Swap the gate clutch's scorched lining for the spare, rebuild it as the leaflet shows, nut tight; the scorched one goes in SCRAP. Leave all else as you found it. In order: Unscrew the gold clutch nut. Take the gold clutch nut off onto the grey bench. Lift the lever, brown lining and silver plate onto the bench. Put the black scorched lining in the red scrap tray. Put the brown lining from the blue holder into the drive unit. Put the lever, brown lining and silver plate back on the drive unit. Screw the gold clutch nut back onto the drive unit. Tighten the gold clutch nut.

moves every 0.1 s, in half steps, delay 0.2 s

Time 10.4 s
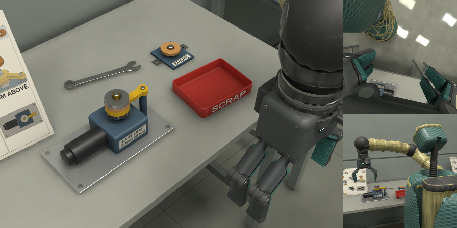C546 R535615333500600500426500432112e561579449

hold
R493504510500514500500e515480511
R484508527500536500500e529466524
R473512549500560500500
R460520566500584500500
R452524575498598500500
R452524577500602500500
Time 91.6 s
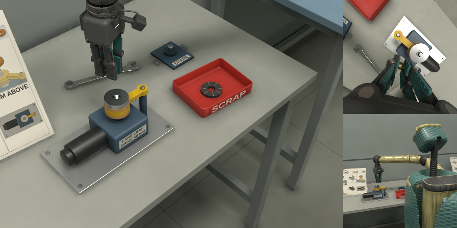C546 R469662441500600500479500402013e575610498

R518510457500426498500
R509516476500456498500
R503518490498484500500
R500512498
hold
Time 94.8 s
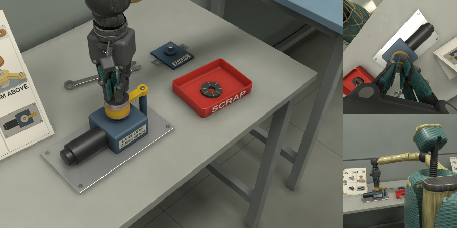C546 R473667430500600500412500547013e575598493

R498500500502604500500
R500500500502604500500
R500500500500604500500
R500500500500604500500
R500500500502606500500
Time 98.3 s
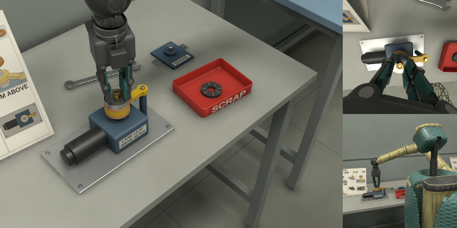C546 R473667430500600500584500555027e578577481

R498500500500394500500
R498500498500392500500
R500500498500392500500
R500500500500394500500
R500500500500394500500
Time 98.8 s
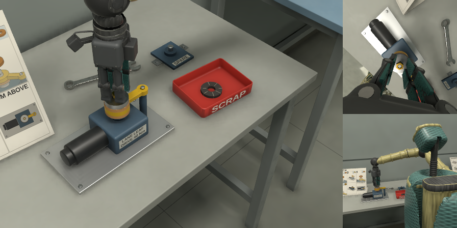C546 R473667430500600500498500600027e576589488

R500500500500394500500
R500502500500394500500
R500502500500394500500
R500500500500394500500
R500500498500394500500
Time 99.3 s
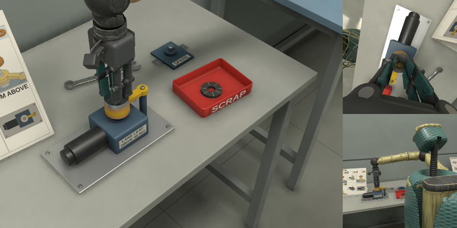C546 R473667430500600500420500560027e575597492

R502500498500394500500
R500500498500396500500
R500500500500398500500
R500500500500398500500
R502502500500398500500
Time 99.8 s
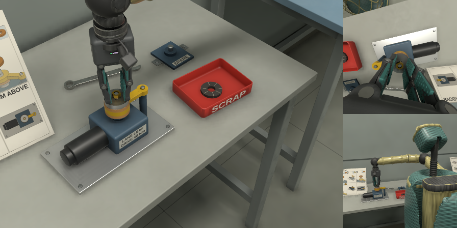C546 R473667430500600500410500457027e574607496

R500500500500418500500
R500500500500458500500
hold
hold
R500500500500500500473
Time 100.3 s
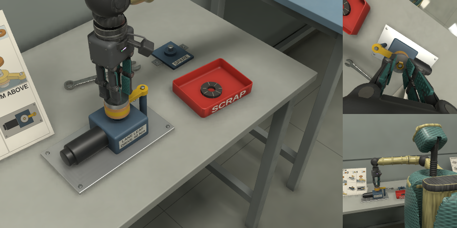C546 R473667430500600500448500415027e574611497

hold
hold
hold
R500498500
hold
R500498500502520500500
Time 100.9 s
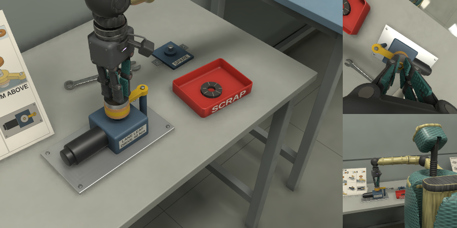C546 R473667430500600500448500415013e574611497

R500498500502560500500
R500498500500590500500
R500498500500600500500
R500498500500600500500
R500498500500600500500
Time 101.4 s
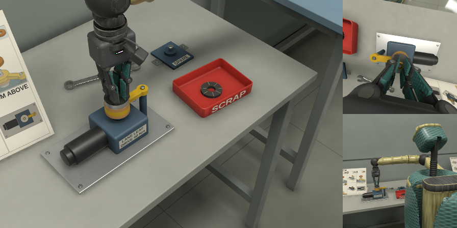C546 R473667430500600500409500458013e574607496

R498498500500602500500
R498498500500604500500
R498498500500606500500
R498498500502606500500
R498498500502606500500
